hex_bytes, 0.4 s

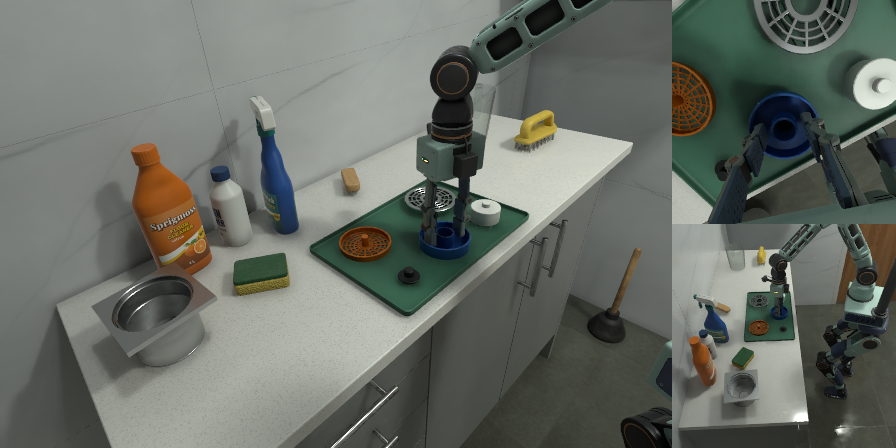R 164 434 617, 0 100 0, 92 0 39, 50. Base. Camera 474, -5 55 84, 100 9 0

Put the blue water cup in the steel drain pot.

800800800800800800CB1800800800
